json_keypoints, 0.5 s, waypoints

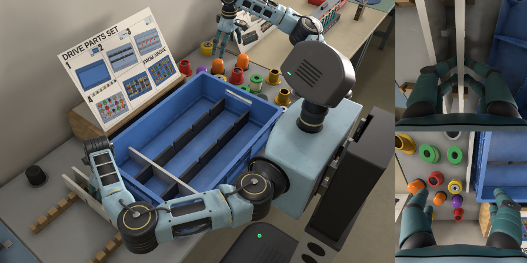R 546 -342 260, 0 0 -100, 0 100 0, 112, tips 19 -66 131, 19 66 131, -19 66 131, -19 -66 131. L 516 377 66, 0 10 -99, -1 -99 -10, 3, tips 19 10 130, 19 -10 131, -19 -9 131, -19 11 131. Base. Camera -100 665 1021, 43 -54 -73, -79 -62 0
{"right": {"points": [546.4, -341.8, 379.5, 546.1, -407.8, 259.6, 546.1, -276.1, 259.4], "thumb": [18.6, -65.9, 131.1], "index": [18.6, 65.8, 131.2], "middle": [-18.6, 65.7, 131.2], "ring": [-18.6, -65.7, 131.2]}, "left": {"points": [515.6, 364.8, 185.6, 515.4, 365.6, 65.0, 515.7, 389.0, 67.4], "thumb": [18.5, 10.0, 130.3], "index": [18.6, -9.7, 131.0], "middle": [-18.6, -9.0, 131.1], "ring": [-18.6, 10.7, 130.7]}, "base": [0.0, 0.0, 0.000]}

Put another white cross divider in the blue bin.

{"right": {"points": [546.2, -342.1, 379.5, 545.9, -408.0, 259.6, 545.9, -276.3, 259.5], "thumb": [18.6, -65.8, 131.2], "index": [18.6, 65.7, 131.2]}, "left": {"points": [515.5, 364.9, 212.2, 515.4, 367.4, 91.8, 515.7, 387.3, 93.8], "thumb": [18.5, -10.0, 119.2], "index": [18.6, 21.4, 110.6], "middle": [-18.6, 22.8, 110.3], "ring": [-18.6, -20.4, 111.2]}, "base": [0.2, 0.1, 0.000]}
